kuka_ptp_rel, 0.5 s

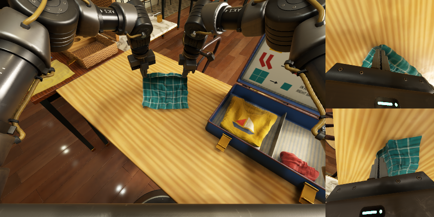R joints 108 4 -125 64 -57 22 64, 683 -107 112, 19 7 -98, -98 -1 -19, 2. L joints 108 -1 -127 61 -59 23 -2, 683 92 113, 19 0 -98, 38 -92 7, 2. Torso joints 647. Base. Head 0 52. Camera 125 0 555, 61 0 -79, 0 -100 0

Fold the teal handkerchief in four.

R: PTP_REL {A1 0.63, A2 2.61, A3 2.16, A4 7.49, A5 -0.11, A6 -5.03, A7 3.59}
R: GRIP(0.0)
L: PTP_REL {A1 0.67, A2 3.18, A3 2.77, A4 8.52, A5 0.18, A6 -5.61, A7 4.24}
L: GRIP(3.0)
